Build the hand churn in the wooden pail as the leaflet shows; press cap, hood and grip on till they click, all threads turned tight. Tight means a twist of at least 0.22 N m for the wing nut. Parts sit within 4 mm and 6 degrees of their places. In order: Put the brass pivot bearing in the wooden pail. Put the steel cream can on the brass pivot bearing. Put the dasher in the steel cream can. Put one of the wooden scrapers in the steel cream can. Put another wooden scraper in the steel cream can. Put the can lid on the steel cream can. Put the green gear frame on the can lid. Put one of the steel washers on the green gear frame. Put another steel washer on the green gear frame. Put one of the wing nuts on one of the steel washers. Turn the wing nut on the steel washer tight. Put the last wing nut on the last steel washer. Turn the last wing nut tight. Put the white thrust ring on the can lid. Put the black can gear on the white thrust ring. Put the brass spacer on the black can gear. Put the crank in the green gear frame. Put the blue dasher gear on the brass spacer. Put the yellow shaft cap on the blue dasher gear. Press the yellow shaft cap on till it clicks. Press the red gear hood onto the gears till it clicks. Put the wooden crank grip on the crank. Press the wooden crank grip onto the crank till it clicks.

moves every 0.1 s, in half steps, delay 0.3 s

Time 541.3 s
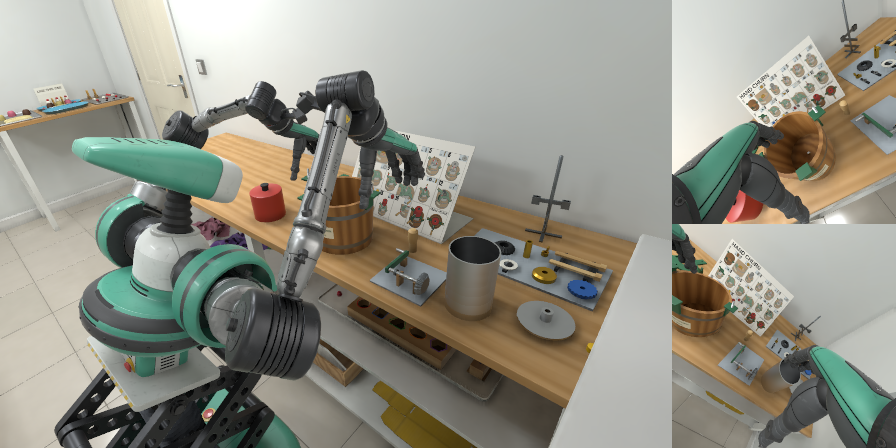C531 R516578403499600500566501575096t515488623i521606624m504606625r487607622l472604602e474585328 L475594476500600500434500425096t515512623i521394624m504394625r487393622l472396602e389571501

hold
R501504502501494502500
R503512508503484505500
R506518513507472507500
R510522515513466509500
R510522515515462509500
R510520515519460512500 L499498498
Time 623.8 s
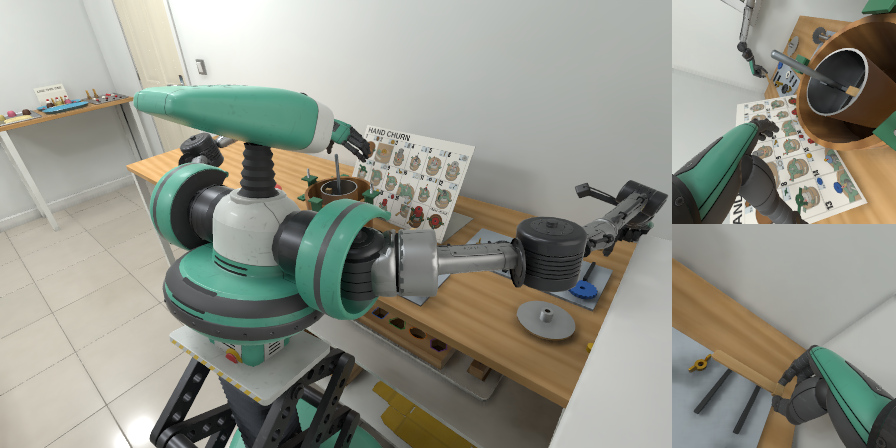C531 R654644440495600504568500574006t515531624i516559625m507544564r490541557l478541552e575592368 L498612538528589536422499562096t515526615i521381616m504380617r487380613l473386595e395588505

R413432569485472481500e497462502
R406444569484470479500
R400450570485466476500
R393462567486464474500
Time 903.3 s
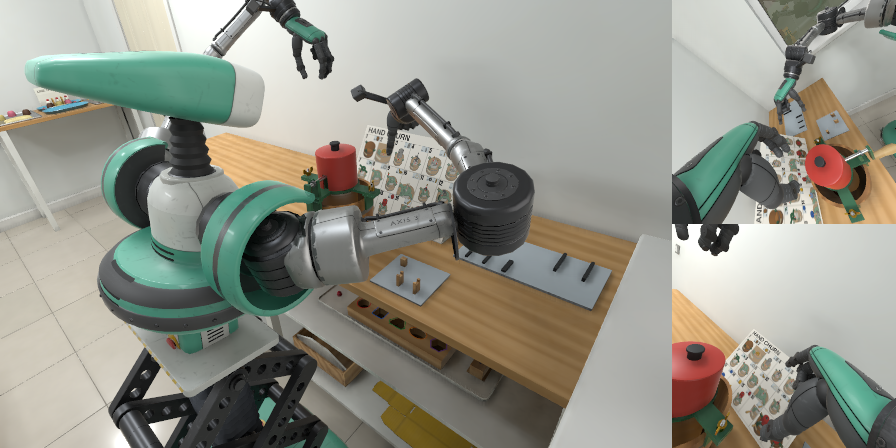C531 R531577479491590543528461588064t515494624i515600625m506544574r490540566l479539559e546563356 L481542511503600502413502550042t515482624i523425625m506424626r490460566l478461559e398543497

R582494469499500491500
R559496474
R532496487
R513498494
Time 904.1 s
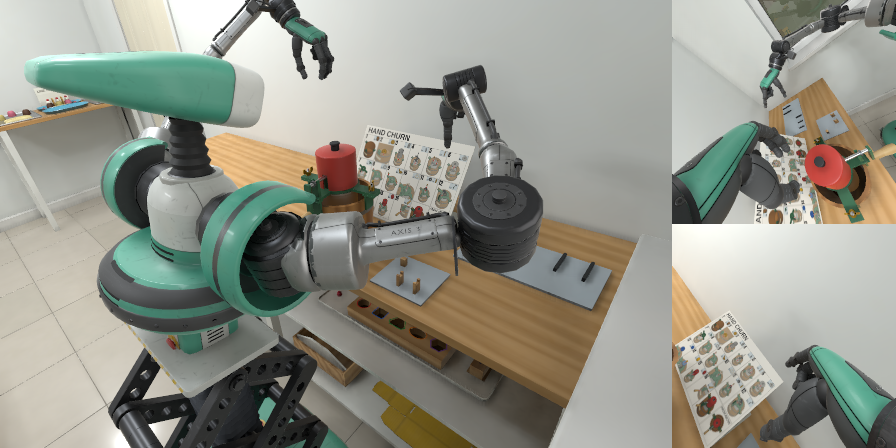C531 R560573471508591541519459589064t515494624i515600625m506544574r490540566l479539559e545565349 L481542511503600502413502550042t515482624i523425625m506424626r490460566l478461559e398543497

hold
hold
hold
hold
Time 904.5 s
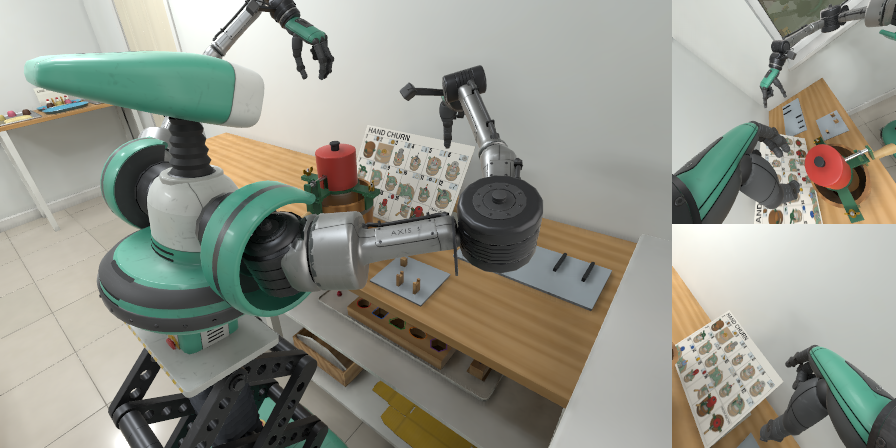C531 R560573471508591541519459589064t515494624i515600625m506544574r490540566l479539559e545565349 L481542511503600502413502550042t515482624i523425625m506424626r490460566l478461559e398543497

hold
hold
hold
hold
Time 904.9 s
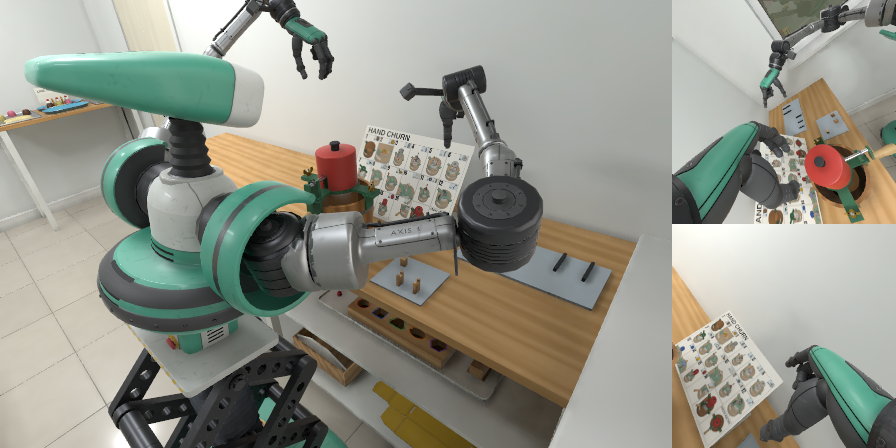C531 R560573471508591541519459589064t515494624i515600625m506544574r490540566l479539559e545565349 L481542511503600502413502550042t515482624i523425625m506424626r490460566l478461559e398543497

done
